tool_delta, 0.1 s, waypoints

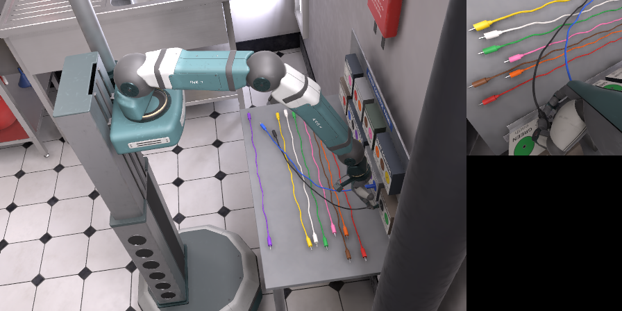R 273 1250 791, 50 63 -59, -12 73 68, 2, tips 18 35 106, 19 58 108, 7 45 64. Camera 1359, -10 76 64, 99 13 0

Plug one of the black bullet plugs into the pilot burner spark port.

R498499500502495499498t500507496i501492496m500500499
